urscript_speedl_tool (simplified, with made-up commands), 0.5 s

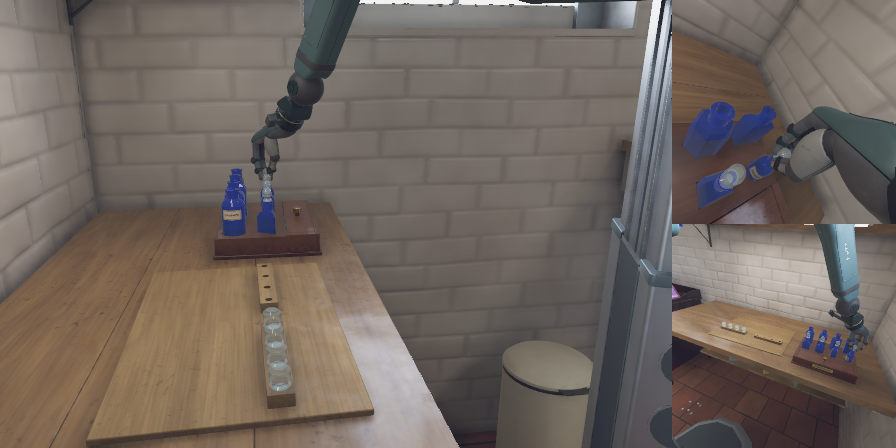R -162 243 1253, -5 100 5, -70 -7 71, 3, tips 15 37 123, 23 53 124, 3 56 123. Camera 1159, 0 28 96, 100 0 0

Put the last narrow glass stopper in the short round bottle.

speedl(in_tool([-0.002, 0.002, -0.022, 0.00, 0.00, 0.00]), a=5)
rq_move(255)
set_thumb([-0.011, -0.073, 0.039])
set_index([0.003, 0.037, 0.016])
set_middle([-0.007, 0.037, 0.017])
